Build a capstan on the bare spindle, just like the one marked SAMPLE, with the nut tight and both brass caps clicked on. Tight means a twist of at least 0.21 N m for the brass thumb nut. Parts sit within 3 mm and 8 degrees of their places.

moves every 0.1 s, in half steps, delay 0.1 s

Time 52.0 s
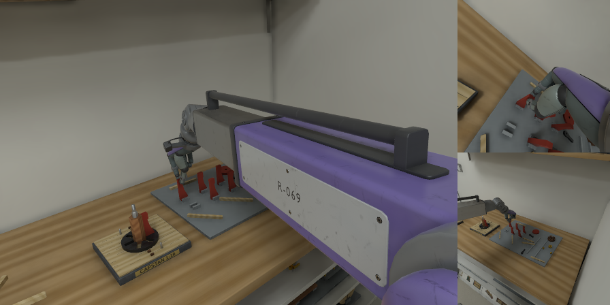C522 R464603466501600500440500580000t516543621i517560622m506536584r492530572l484531563e493550423

R503472499m500498496r500499496
Rm501498496r500499496l500500498
R501494498m501499496r500499496l500501498
hold
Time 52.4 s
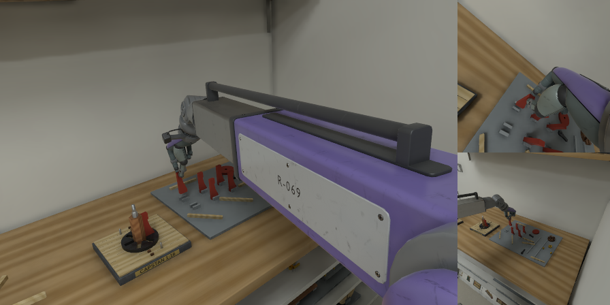C522 R464598466501600500440500580000t516543621i517560622m506535582r492528568l483530559e493546423

Rm500499496r500500497
hold
R498494490499510502500m500499496r500501498
R494486480497522503500m500499496
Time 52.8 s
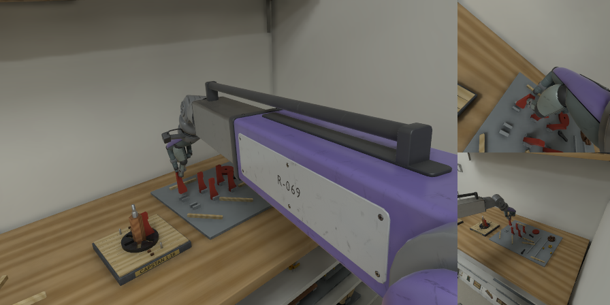C522 R464598466501600500440501580000t516543621i517561622m506535580r492528565l483531557e493546423

R485476460491542505500
R479468446488560508500m500499496r500501498
R477462434487570509500m501499496
R477460430489572510500
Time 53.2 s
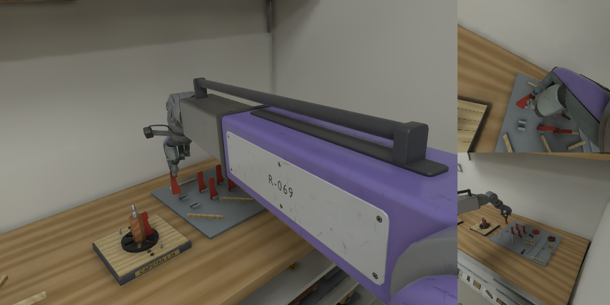C522 R460594458495600494468504595000t516543621i517561622m506534575r492529564l483531557e488543415

R479460426490574511500m500499496
R479456422490576513500
R481456421491576514500
R482458419493574515500
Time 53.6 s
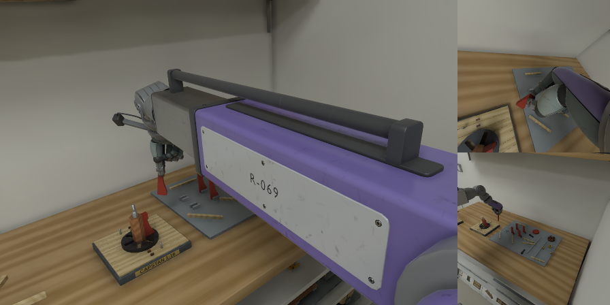C522 R456586443483598493518511598000t516544621i517561622m507533571r492529564l483531556e478535400

R483458417495574515500
R485458414497574516500
R487458415500576515500
R489462414501576516500
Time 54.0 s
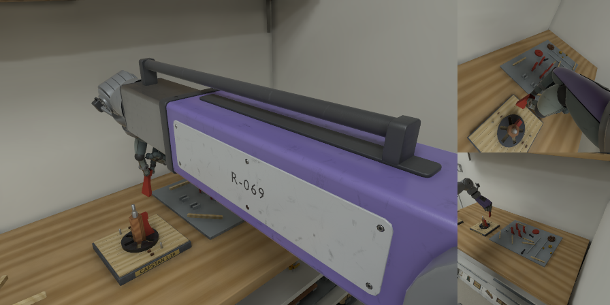C522 R452578428470595503562517577000t516544621i517561622m507533571r492529564l483531556e469529385

R489472414504574515500
R493488411504574515500t506529483m500499499
R494520413505572513500
R496552419506566511500
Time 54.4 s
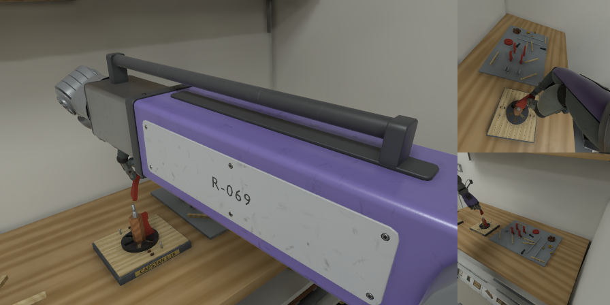C522 R450573411466591523590523538000t516544621i517561622m507533570r492529564l483531556e462525370

R497588444506546507500
R500606467503526503500
R500596485499512502500
R502564492497506501500
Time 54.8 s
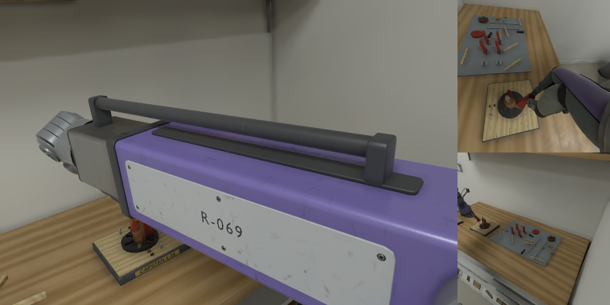C522 R449588402470589536596527513000t516543621i517561622m507533570r492529564l483531556e457538361

R502530496
R503510497
hold
hold
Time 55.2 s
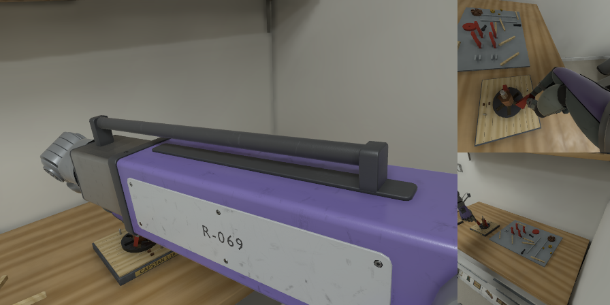C522 R449597401471589536596527510000t516543621i517561622m507533570r492529564l483531556e456545360

hold
hold
hold
R504498502
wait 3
